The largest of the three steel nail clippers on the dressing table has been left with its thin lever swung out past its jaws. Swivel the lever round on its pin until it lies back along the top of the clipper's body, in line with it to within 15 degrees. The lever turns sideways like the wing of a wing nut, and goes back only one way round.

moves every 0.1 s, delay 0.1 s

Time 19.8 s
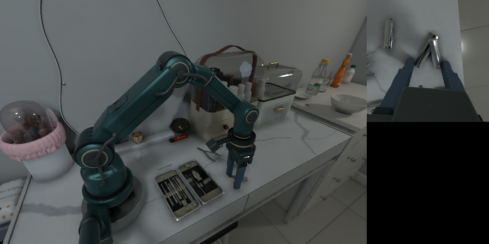C531 R540606338503600500519500402037

R500500500500500500491
hold
R500500500500500500505
hold
R501500500
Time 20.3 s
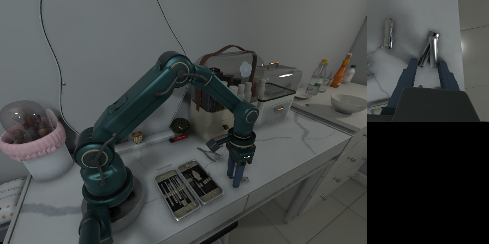C531 R540606338503600500519500402036

R506500501
R511500502500500500491
R511500502
R507500501500500500491
hold
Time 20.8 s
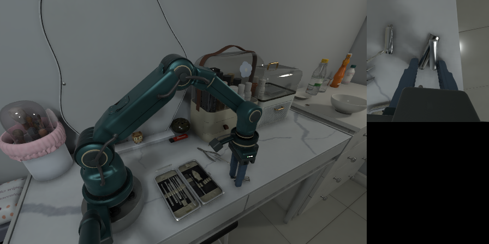C531 R542606339503600500519500402024

R501500500500500500491
hold
R500501500500500500492
hold
R500501500500500500494
